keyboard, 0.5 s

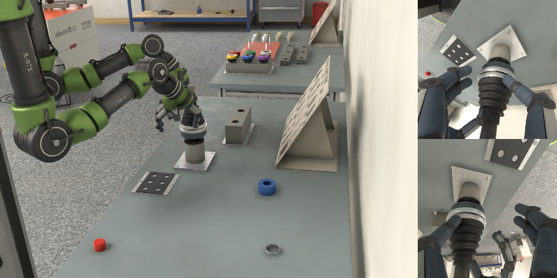R -120 547 1326, -9 89 45, -99 -4 -11, 88, tips 0 -54 145, 12 52 146, -12 51 146. L -118 543 1413, 9 89 -44, 85 17 50, 50, tips 0 34 145, 12 -33 147, -12 -33 147. Base. Camera 706, -2 41 91, 100 5 0

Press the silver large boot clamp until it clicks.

R> a2 f9 w7 x1 thumb 0 1 1 L> d1 f9 s8 x1 thumb 0 -1 0
